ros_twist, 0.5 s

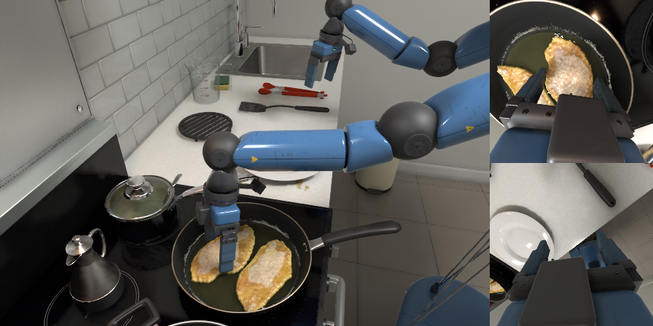R 696 -81 168, 14 3 -99, -25 -96 -6, 94. L 638 563 26, -2 21 -98, 81 -57 -14, 94. Camera 319 929 585, 45 -68 -58, -84 -54 -2

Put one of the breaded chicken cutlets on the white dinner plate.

right_twist: {linear: {x: 0.000, y: 0.000, z: 0.000}, angular: {x: 0.00, y: 0.00, z: 0.00}}
right_gripper: {position: 0.094}
left_twist: {linear: {x: -0.012, y: 0.020, z: 0.001}, angular: {x: -0.03, y: 0.02, z: -0.08}}
left_gripper: {position: 0.094}
